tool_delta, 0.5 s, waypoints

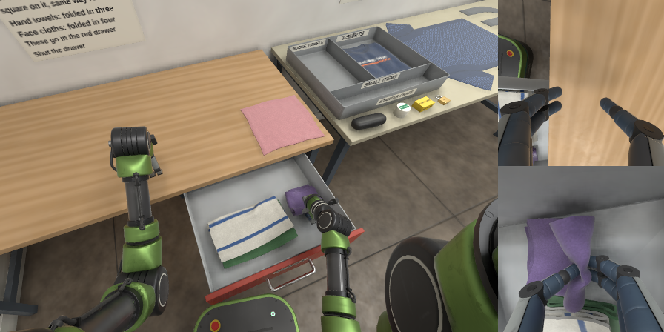R 233 861 388, 4 95 30, 36 27 -89, 2, tips 0 -8 141, 12 10 145, -12 12 145. L -317 638 460, -5 99 13, -40 -14 90, 56, tips 0 37 146, 12 -36 147, -12 -36 146. Base. Head -10 55. Camera 1552, 0 82 57, 100 0 0

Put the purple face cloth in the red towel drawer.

R490507496496500499543t500473504i500525502m500523502 L500500500500500500501t500500500i500500500m500500500 E500501
